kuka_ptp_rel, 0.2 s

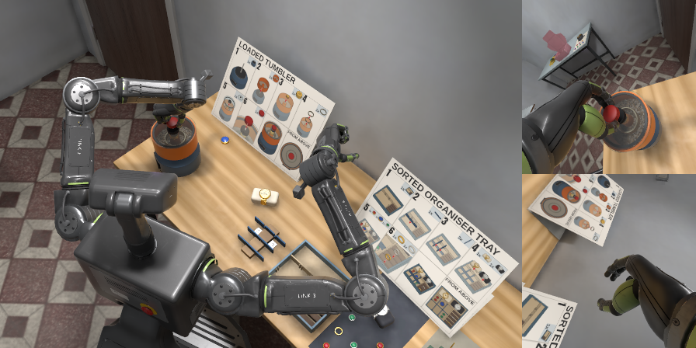R joints 128 70 -92 118 70 -70 -19, 499 -330 358, 64 -54 -55, 64 77 0, 46, tips 15 16 124, 24 77 125, 6 77 126, -10 40 66, -21 39 60. L joints 130 23 -126 93 103 -105 142, 481 221 200, 0 3 -100, -2 -100 -3, 29, tips 15 -25 124, 24 -68 125, 6 -69 125, -10 -43 56, -22 -42 51. Torso joints 318. Base. Camera -410 -533 1522, 51 26 -82, 44 -90 -1

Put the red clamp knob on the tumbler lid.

R: GRIP(45.4)
L: PTP_REL {A1 -0.76, A2 0.12, A3 -0.19, A4 0.38, A5 -0.51, A6 0.60, A7 0.59}
L: GRIP(13.7)
